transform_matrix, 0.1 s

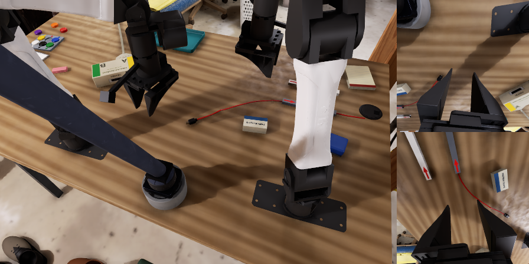R 381 -169 114, -6 1 -100, -100 7 6, 60. L 147 111 106, -2 2 -100, 31 95 1, 45. Camera -222 -197 570, 57 25 -78, 33 -94 -6
right matrix: -0.068 -0.996 -0.061 0.381 -0.998 0.068 0.013 -0.169 -0.009 0.062 -0.998 0.114; gripper: 0.060
left matrix: -0.950 0.313 -0.017 0.147 0.312 0.950 0.015 0.111 0.021 0.009 -1.000 0.106; gripper: 0.045

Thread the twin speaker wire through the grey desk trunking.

done
